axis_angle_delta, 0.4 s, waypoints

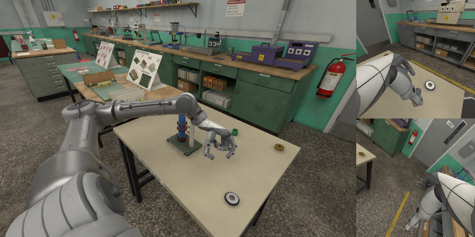R 577 -311 1107, 0 0 -100, 100 0 0, 104, tips 9 -10 133, 25 112 135, 7 113 135, -11 113 131. L 495 278 890, -31 -44 -85, -82 57 0, 25, tips 15 -22 122, 17 -80 123, 7 -47 80, -11 -43 71. Base. Head 49 32. Camera 113 68 1310, 56 64 -53, 75 -66 0

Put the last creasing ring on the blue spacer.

right position: 0.0 0.0 0.0; rotation: 0.77 -0.55 0.32 0.1
left position: -1.7 -7.8 -8.5; rotation: -0.01 -0.04 -1.00 10.1; gripper: 2.6; thumb: 0.0 0.0 0.0; index: 0.0 0.0 0.0; middle: 0.0 0.0 0.0; ring: 0.0 0.0 0.0
base: 0.0 0.0 0.0
head: -0.2 0.0
